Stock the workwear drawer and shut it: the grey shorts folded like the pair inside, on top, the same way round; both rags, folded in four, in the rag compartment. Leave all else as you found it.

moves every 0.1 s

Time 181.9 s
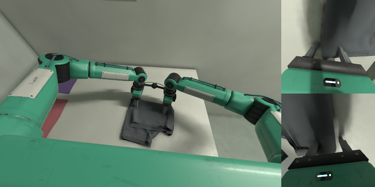C555 R538670336495598480523521595072e618603296 L495670348495598480477479405072e415581333 E506554

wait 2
R500500500
L499501499
R499500498498500501485 L499501497498500500485
R498500494494500501500 L498501493494500501500
R497500490491500502471 L497500491491500503478
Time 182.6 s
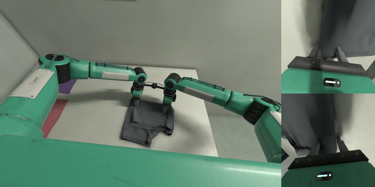C555 R538671335495597476523524594056e617603296 L495670348495597477478477405057e415582333 E506554

R497499488489500503500 L497500488489500503500
R498499489488500503490 L497500488488500503490
R497501489487500503490 L497501487486500503490
R497500492490500503493 L498501491489500503493
R498501494495500502490 L498502494494500501490
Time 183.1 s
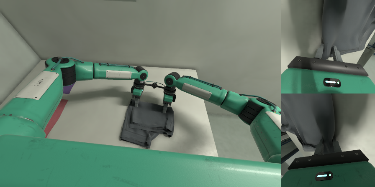C555 R537670331490590458521544587030e614605296 L494669343490590458480457412031e419585332 E506554

R498502494498500501490 L498503494498501500490
R499500497499500500490 L499501497500500500490
hold
hold
L499501499
hold
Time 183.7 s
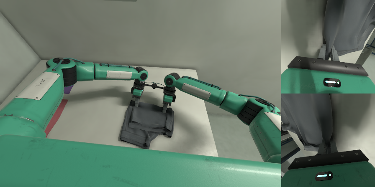C555 R537671330489589455521546586015e614606297 L494670342490589456479455413017e420586332 E506554

R500500499501500500490 L499501499500500500490
hold
R500500499500500500494 L499501499501500500495
R500501499500500500494 L499502499501500500495
R500501499500500499494
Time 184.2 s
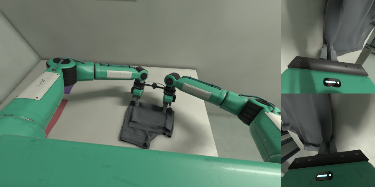C555 R537671330489589456521546587013e614606297 L494669342490589456479455413009e420586333 E506554

hold
hold
hold
hold
R500495500504501499500 L499498500504501500500
R500490501507501498500 L499493500507502499500e495489502
